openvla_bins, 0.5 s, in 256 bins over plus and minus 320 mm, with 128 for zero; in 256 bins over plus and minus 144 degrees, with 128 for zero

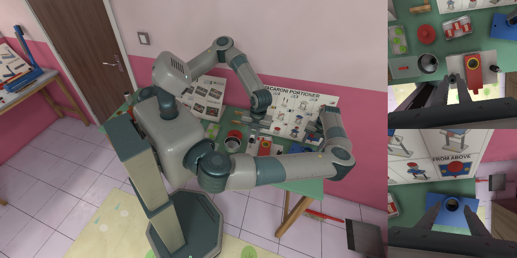R 659 104 1118, 7 68 73, 81 39 -45, 69. L 291 55 991, 7 68 73, 93 22 -29, 21. Base. Camera 987, -7 -68 -73

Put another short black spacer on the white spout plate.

128 128 128 128 128 128 137 128 132 132 128 128 128 0 128 128 128
